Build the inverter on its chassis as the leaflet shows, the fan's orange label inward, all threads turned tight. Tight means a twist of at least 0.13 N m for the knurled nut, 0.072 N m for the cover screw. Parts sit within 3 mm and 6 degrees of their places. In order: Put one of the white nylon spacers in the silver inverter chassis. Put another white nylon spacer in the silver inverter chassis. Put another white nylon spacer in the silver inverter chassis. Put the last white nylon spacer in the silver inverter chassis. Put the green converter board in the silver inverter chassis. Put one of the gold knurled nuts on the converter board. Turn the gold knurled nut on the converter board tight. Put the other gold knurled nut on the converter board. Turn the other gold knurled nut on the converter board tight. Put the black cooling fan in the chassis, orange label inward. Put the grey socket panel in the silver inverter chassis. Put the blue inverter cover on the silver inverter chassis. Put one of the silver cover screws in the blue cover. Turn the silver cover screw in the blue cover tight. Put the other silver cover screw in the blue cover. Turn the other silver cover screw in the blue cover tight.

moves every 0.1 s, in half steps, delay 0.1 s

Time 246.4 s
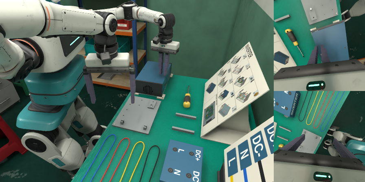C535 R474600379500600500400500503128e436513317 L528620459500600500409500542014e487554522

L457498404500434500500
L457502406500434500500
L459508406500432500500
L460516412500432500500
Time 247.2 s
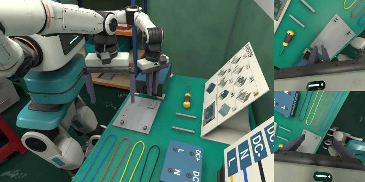C535 R474600379500600500400500503128e437512317 L512625422500600500415500448020e493554494

L500532500500488500500
L500518500
hold
hold
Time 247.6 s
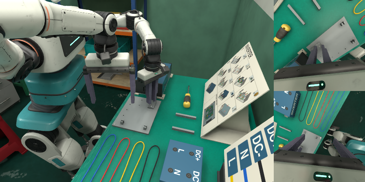C535 R474600379500600500400500503128e436513317 L512634421500600500423500436020e493559493

hold
L500510502
L500522502
L500528500
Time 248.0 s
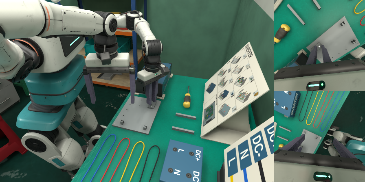C535 R474600379500600500400500503128e436513317 L512635421500600500423500436020e493559493

L500524500
L500514500
hold
hold
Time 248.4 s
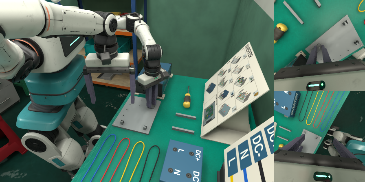C535 R474600379500600500400500503128e436513317 L512639421500600500423500436020e493562493

L498500500500500500480
hold
L500500500
hold
hold
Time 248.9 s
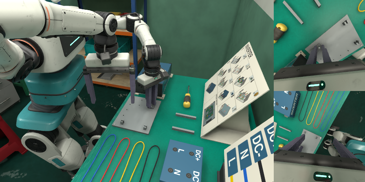C535 R474600379500600500400500503128e436513317 L511639421500600500423500436015e493562493

hold
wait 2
L500488500
L500474500
L499450504500496500500
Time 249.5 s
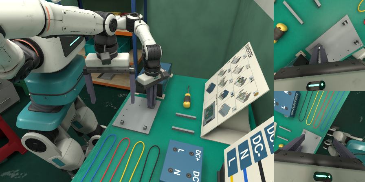C535 R474600379500600500400500503128e436513317 L512638421500600500423500436008e493561493

L500430512500488500500
L499418528500470500500
L496418546500452500500
L494432562500436500500
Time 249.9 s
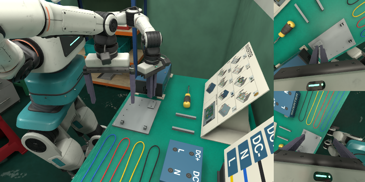C535 R474600379500600500400500503128e436513317 L511624424500600500431500428008e493554497

L492450574502426502500
L493468578502422502500
L494482576502420500500
L493492578502420500500
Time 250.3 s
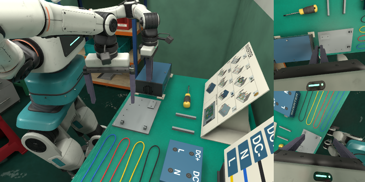C535 R474600379500600500400500503128e436513317 L510613439500600500477500403008e490548512

L493496578502420500500
L493498578500420500500
L492500576500420502500
L492502576500420502500e463496563
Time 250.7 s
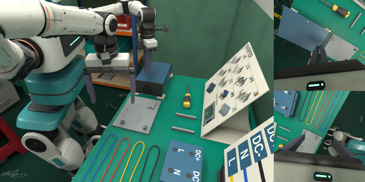C535 R474600379500600500400500503128e436513317 L508611456501600500537500407008e484547528

L494504574502420500500
L494506574502420500500
L495508570502422500500
L495518556500428500500
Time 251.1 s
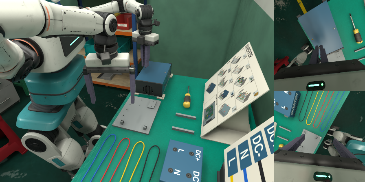C535 R474600379500600500400500503128e436513317 L506612473500600500584500446008e475547541

L495530540500438500500
L498532522502462502500
L501526506502484502500
L500516498
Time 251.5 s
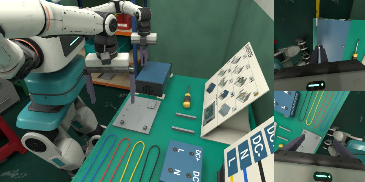C535 R474600379500600500400500503128e436513317 L505617482500600500599500487008e469550548

hold
L500500500
hold
hold
L500504500
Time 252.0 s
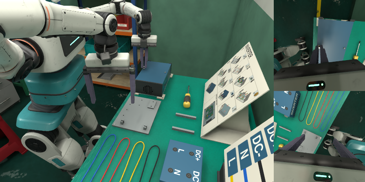C535 R474600379500600500400500503128e436513317 L505619482499600501599501489008e470551548

L500508500
L500510502
L500508500
L500508500
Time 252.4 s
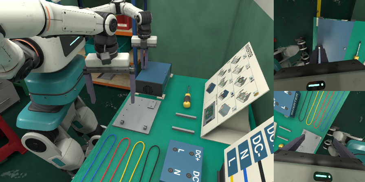C535 R474600379500600500400500503128e436513317 L505621482499600501599501489008e470551548

L500510500
L500510500
L500508500
hold
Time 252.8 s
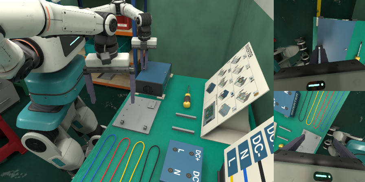C535 R474600379500600500400500503128e436513317 L505623482499600501599501489008e470552548

L500500500
hold
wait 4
L500500500498544500500
L500500500498590500500
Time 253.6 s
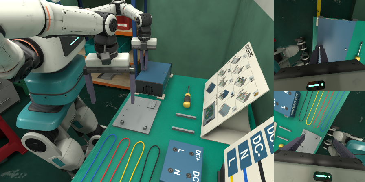C535 R474600379500600500400500503128e436513317 L505623482499600501599501489008e470552548

L500500500500606500500
L500500500500606500500
L502500500498606500500e498496502
L502500500498606500500
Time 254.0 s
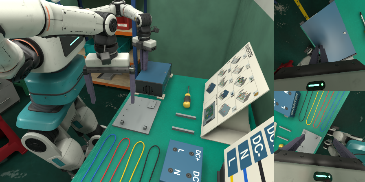C535 R474600379500600500400500503128e436513317 L505623482499600500566501425008e470554548

L502500500500608500500
L502500500500608498500
L502500498498606500500
L502500498498606500500e500500500
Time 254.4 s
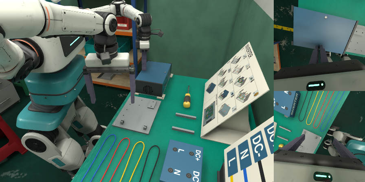C535 R474600379500600500400500503128e436513317 L505623482500600501491501400008e469554548

L502500498498608500500
L500500498498608500500
L500500498498606500500
L500500498498606500500e498496502
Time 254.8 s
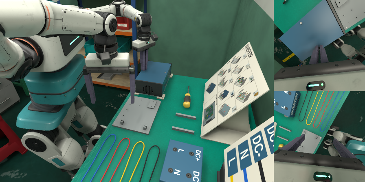C535 R474600379500600500400500503128e437513317 L505623482499600501422500438008e470554548

L500500498498608500500
L500500498500608500500
L500500498500608500500
L500500498500608502500
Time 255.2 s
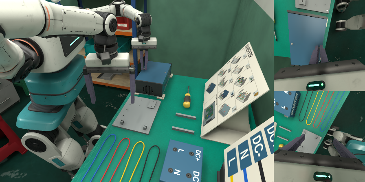C535 R474600379500600500400500503128e436513317 L505623482500600501401500514008e469554548

L500500498500606502500e500498502
L500498498498606500500
L498498498498608500500
L498498498500608500500
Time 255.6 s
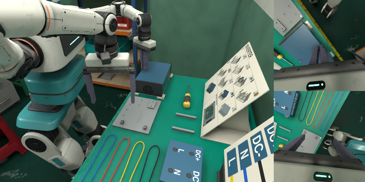C535 R474600379500600500400500503128e437513317 L505623482500600500442500581008e469554548

L498498498500608500500e500496500
L498498498500608502500
L498498500500606502500
L498498500500602500500
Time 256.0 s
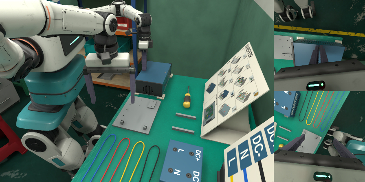C535 R474600379500600500400500503128e437513317 L505623482500600500520500598008e470554548

L500498500500578500500
L500498500500548500510
L500498500500508500500
L500500502500472500500e498492502
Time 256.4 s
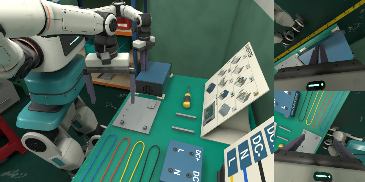C535 R474600379500600500400500503128e437513317 L505623482500600500571500571008e470555548

L500500502500434500500
L500500500500404500500
L498500500500392500500
L500500500500392500500
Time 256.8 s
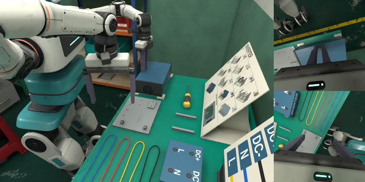C535 R474600379500600500400500503128e436513317 L505623482500600500533500594018e469554548

L500500500500392500500e500498500
L500500500500392500500
L500500500500392500500
L500500500500390500500e500494498
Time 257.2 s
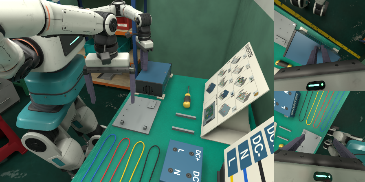C535 R474600379500600500400500503128e437513317 L505623482500600500453500589018e469554548

L500500500500390500500
L500500500500392500500
L500500500500392500500
L500500500500392500500
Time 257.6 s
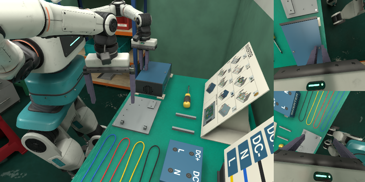C535 R474600379500600500400500503128e436513317 L505623482500600500403500526018e469554548

L500500500500392500500e500498500
L500500500500390500500
L500500500500390500500
L500500500500392500500e500494498
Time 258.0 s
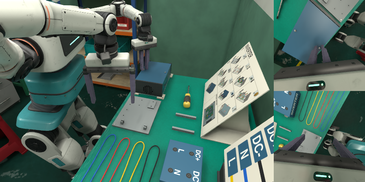C535 R474600379500600500400500503128e437513317 L505623482500600500416500447018e469554548

L500500500500392500500
L500500500502392500500
L500500500502392500500
L500500500500390500500
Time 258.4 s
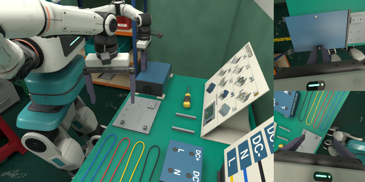C535 R474600379500600500400500503128e436513317 L505623482499600500482500402018e469553548

L500500500500390498500e497498504
L500500500500392500500
L500500500500392500500
L500500500502392500500e503494496
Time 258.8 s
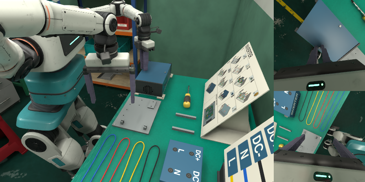C535 R474600379500600500400500503128e437513317 L505623482500600500560500420018e469553548

L500500500502392500500
L500500500500396500482
L500500500500420500500
L500500500500448500500
